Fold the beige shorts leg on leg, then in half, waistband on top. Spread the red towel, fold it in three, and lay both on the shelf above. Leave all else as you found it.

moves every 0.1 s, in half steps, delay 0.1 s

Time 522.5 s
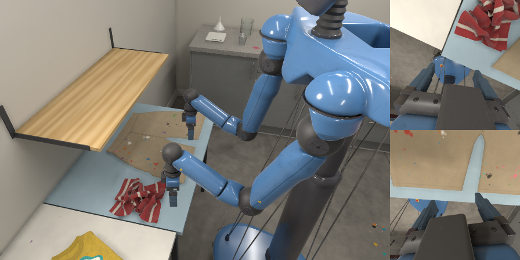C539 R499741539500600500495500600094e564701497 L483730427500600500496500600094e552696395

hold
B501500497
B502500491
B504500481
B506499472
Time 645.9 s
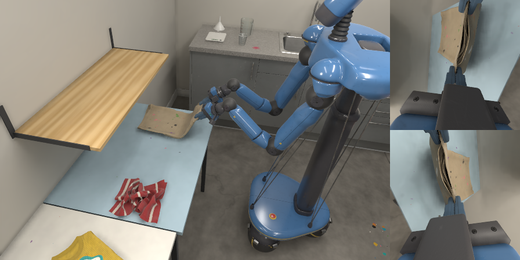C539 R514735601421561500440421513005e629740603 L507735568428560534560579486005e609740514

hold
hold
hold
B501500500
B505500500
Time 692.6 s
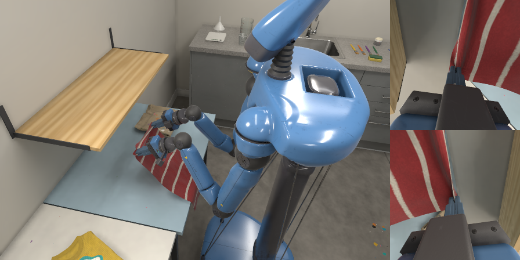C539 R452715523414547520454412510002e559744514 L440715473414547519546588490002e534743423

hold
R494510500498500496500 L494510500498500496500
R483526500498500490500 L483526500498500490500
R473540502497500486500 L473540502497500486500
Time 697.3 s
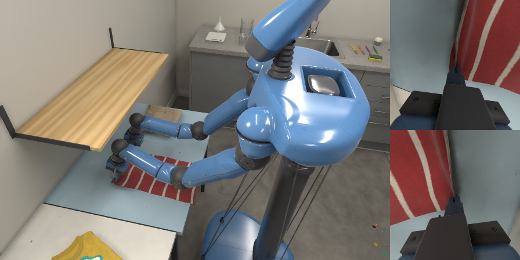C539 R418767528476597505405476521002e511720520 L407767479476597505595524479002e491718440

R469508507 L469508507
R471508508 L469508507
R471506508 L469508507
R472506506 L472508506
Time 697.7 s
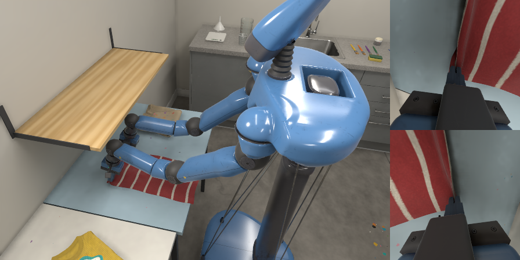C539 R411769530476597505405476521002e505714521 L400769480476597505595524479002e486711442

R476506505 L476506505
R483504503 L483502503
R492502503 L492500500
hold
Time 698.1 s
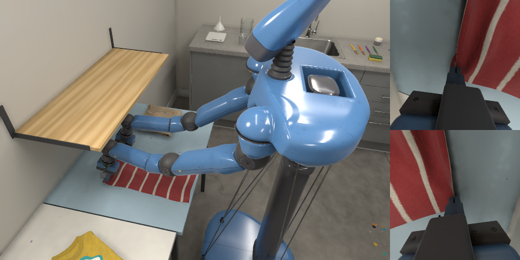C539 R406770531476597505405476521002e499707521 L395770481476597505595524479002e480703444

hold
hold
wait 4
R493500502500500500510 L492500500500500500510
R486500503500500503533 L484498502500500503533
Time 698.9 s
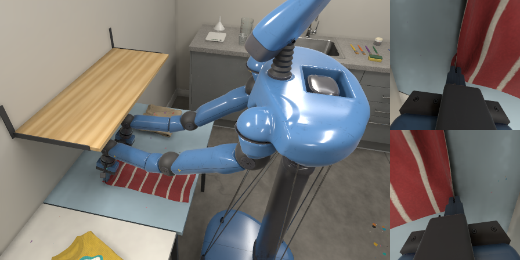C539 R405770531476597505405475521002e499706521 L394770481476597505595525479002e480702444

R479496505500500506500 L480496503500500506500
R479494505502500507535 L480494503502500507538
R483482503505500513500 L482482505503500511500
R487474502505500515508 L487472505503500517516
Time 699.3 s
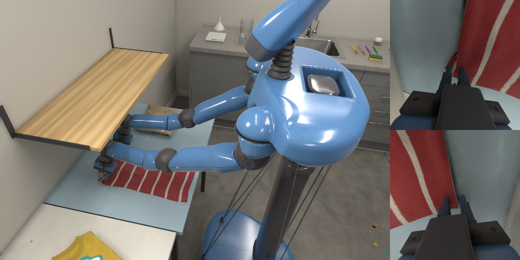C539 R401770532473596506406472521033e496703522 L390770482473596506594528479026e477698444

R494470500503500514500 L496472502503500517500
R500470500503500514500 L500474500503500514500
R504476498503500511500 L503476500502500510500
R507478498502500510500 L508478497502500507500
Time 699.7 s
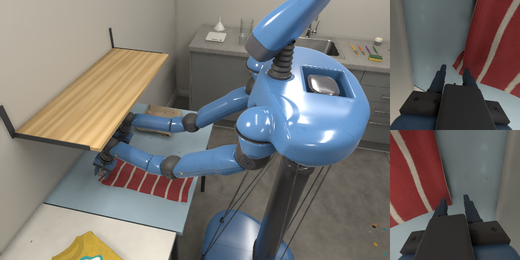C539 R400764532462592509410461520041e502710521 L389764482462592508590539480042e483707442

R514480497500500508500 L514478497503500508500
R520480497502500507500 L518480495502500510500
R518482495502500507500 L518484495
R514488497 L516488498502500504500
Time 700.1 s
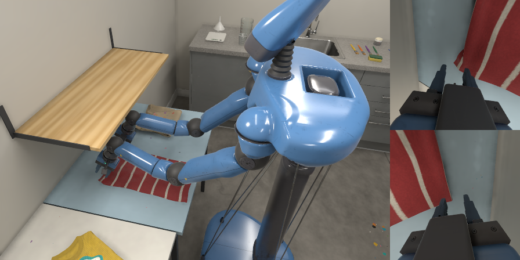C539 R403759532456589510413455519041e507717520 L391759482456589510587545481042e489715440

R507496498500500503500 L508494500
hold
hold
hold
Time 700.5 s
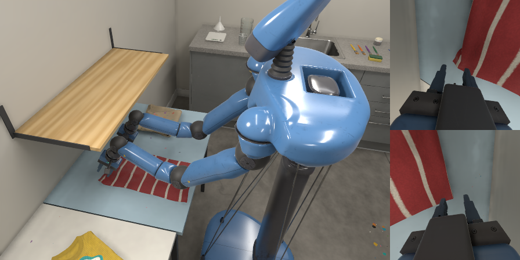C539 R404758531454588510414453519041e510720520 L393758481454588510586547481042e491718440

hold
B491499500
B476497501
B461495502
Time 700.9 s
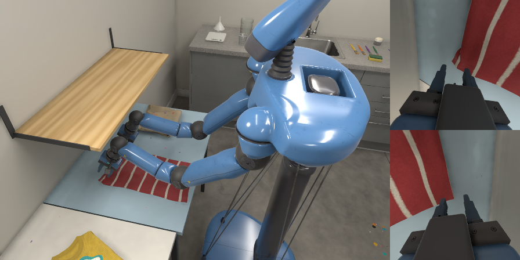C539 R406759531454588510414453519041e511720520 L395759481455589510587546481042e492717439

B452493502
R513488498 B448493501
B452494501
B463495501
